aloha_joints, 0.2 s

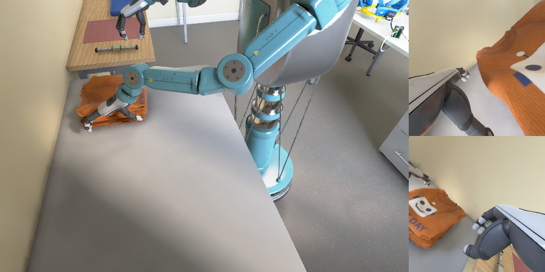R joints 49 33 -41 111 28 -82 44, 551 -158 213, 13 9 -99, 99 8 14, 39, tips 15 20 125, 21 74 126, 4 74 125. L joints 57 15 -53 55 26 -54 39, 657 156 51, 1 -5 -100, -100 -3 -1, 96, tips 16 37 106, 21 -130 107, 4 -130 108. Torso joints 351. Base. Camera 525 844 652, -18 -68 -72, -97 25 0
[0.997, 0.259, -0.927, 0.966, 0.456, -0.943, 0.685, 1.00, 0.016, 0.037, 0.106, 0.021, -0.130, 0.107, 0.004, -0.130, 0.108, 0.861, 0.574, -0.724, 1.935, 0.491, -1.440, 0.776, 0.40, 0.015, 0.020, 0.125, 0.021, 0.074, 0.126, 0.004, 0.074, 0.125, 0.351, 0.000, 0.000, 0.000]

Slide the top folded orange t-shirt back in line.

[0.989, 0.311, -0.913, 1.093, 0.462, -1.026, 0.704, 1.00, 0.016, 0.037, 0.105, 0.021, -0.129, 0.107, 0.004, -0.130, 0.108, 0.855, 0.579, -0.722, 1.957, 0.491, -1.452, 0.784, 0.69, 0.015, 0.003, 0.125, 0.021, 0.090, 0.126, 0.004, 0.090, 0.125, 0.351, 0.000, 0.000, 0.000]
